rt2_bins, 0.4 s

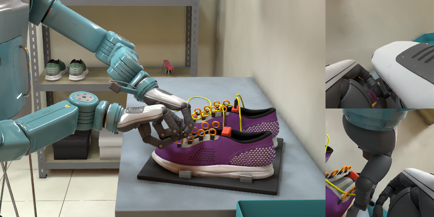R 588 -53 104, 65 14 -74, 74 7 67, 0, tips 18 39 107, 19 51 109, 6 45 63. L 588 -28 97, 27 -35 -90, -96 -3 -27, 0, tips 18 -36 106, 19 -52 108, 7 -43 66. Base. Camera 834 -1166 555, -23 92 -31, 97 24 1

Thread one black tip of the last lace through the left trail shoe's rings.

0 128 128 128 128 128 128 253 127 118 133 127 138 134 128 128 128 128 128 128 128 128 128 255 129 124 127 128 131 126 128 127 128 128 128 128
